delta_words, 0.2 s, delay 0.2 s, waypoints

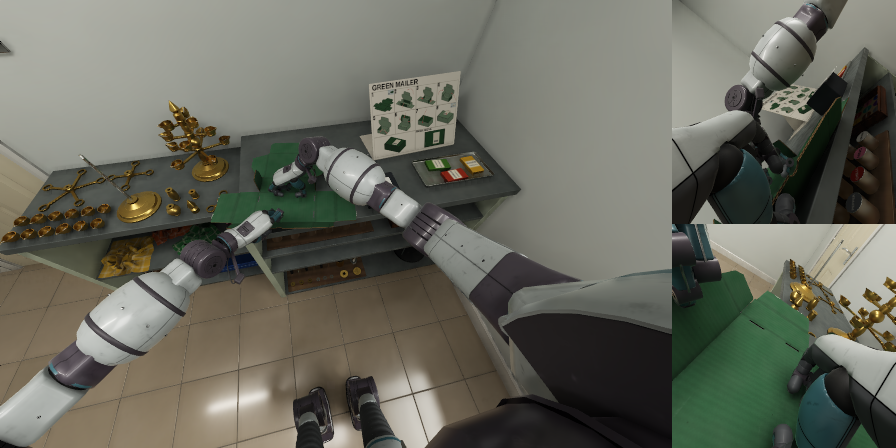R -188 693 605, -1 100 3, -100 -2 5, 26, tips 23 25 132, 25 90 133, 8 54 93. L -218 649 438, 17 77 61, -64 56 -53, 16, tips 25 -32 134, 26 -83 135, 9 -54 93. Base. Camera 694, 0 83 56, 100 0 0

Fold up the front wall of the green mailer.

R right 3 down 16 near 1 ccw 1 tipright 1 open 4t502498503i499502503m500500500 L up 16 away 15 tipnear 2 cw 6 tipleft 1 open 1t499499499i500500500m500500500 B500500499
